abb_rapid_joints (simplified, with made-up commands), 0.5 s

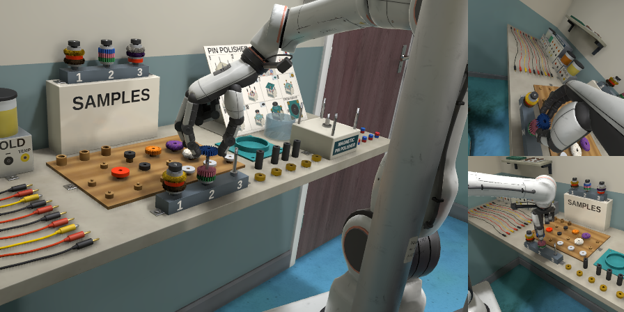R joints 3 -10 116 17 77 -105, 475 111 111, -1 0 -100, 40 92 0, 33, tips 21 40 176, 34 94 178, 9 95 178, -15 61 79, -31 59 72. Torso joints 394. Base. Camera -360 558 463, 80 -49 -36, -49 -87 10
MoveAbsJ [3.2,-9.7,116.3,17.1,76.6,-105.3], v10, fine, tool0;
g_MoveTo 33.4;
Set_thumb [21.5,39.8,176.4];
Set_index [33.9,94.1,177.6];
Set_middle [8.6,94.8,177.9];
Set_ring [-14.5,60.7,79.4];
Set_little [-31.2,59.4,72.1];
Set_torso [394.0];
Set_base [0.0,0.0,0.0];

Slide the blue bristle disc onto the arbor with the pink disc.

MoveAbsJ [3.2,-9.2,116.8,17.7,75.7,-105.8], v10, fine, tool0;
g_MoveTo 17.9;
Set_thumb [22.5,54.8,172.4];
Set_index [32.9,87.1,176.6];
Set_middle [8.6,86.8,174.9];
Set_ring [-14.9,61.1,78.9];
Set_little [-30.5,59.3,72.2];
